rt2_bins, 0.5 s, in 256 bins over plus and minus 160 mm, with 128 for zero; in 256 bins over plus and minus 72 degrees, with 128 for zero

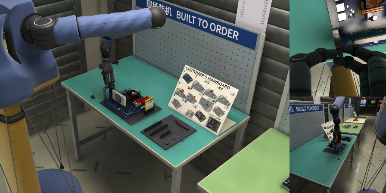R 528 -152 128, 0 1 -100, -35 -93 -1, 0, tips 0 -13 159, 15 14 161, -15 0 154. Base. Camera -778 -1670 1309, 62 56 -54, 67 -74 1

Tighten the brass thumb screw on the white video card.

0 132 131 128 127 128 41 255 128 129 127 128 126 127 128 127 129 128 128 128
